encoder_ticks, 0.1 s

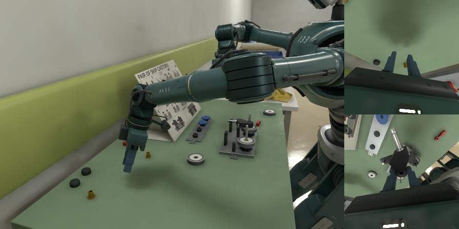R joints 102 24 -90 111 -72 86 -50, 350 -19 1043, -10 9 -99, -68 -73 0, 29. L joints 95 54 -110 81 77 -66 -113, 573 395 913, 27 19 -94, -56 83 1, 30. Torso joints 406. Base. Camera 213 946 1290, 34 -88 -34, -94 -35 -4
3204,2321,1028,3306,1229,3027,1474,29,3123,2658,795,2975,2919,1300,760,30,406,0,0,2048

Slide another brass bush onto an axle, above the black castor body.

3199,2218,1039,3293,1228,3022,1451,0,3104,2620,794,2825,2949,1340,692,30,404,0,0,2048
